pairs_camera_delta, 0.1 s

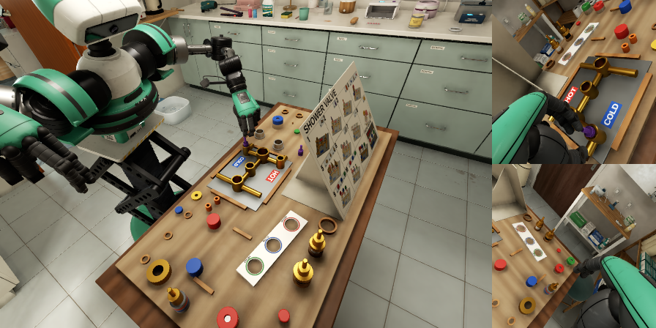R -298 15 373, 9 72 69, 94 18 -30, 96, tips 15 -12 123, 23 106 124, 6 106 125, -10 40 66, -21 39 60. L -4 -116 840, 9 73 68, -42 -59 69, 22, tips 15 -28 125, 23 -62 124, 6 -66 125, -10 -40 66, -21 -39 59. Base. Camera 604, -8 -72 -69

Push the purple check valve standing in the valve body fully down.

R: position x=+1 y=+0 z=+0 thumb thumb_x=+0 thumb_y=+0 thumb_z=+0 index index_x=-1 index_y=+0 index_z=+0 middle middle_x=-1 middle_y=+0 middle_z=+0 ring ring_x=+0 ring_y=+0 ring_z=+0 little little_x=+0 little_y=+0 little_z=+0 | L: position x=+0 y=+9 z=+10 rotation rx=+0.7 ry=-0.3 rz=+0.2 grip=+3 thumb thumb_x=+0 thumb_y=+0 thumb_z=+0 index index_x=+1 index_y=-7 index_z=+3 middle middle_x=+0 middle_y=-1 middle_z=+0 ring ring_x=+0 ring_y=+0 ring_z=-1 little little_x=-1 little_y=+0 little_z=+0 | base forward=+0 left=+0 turn_left=+0.0
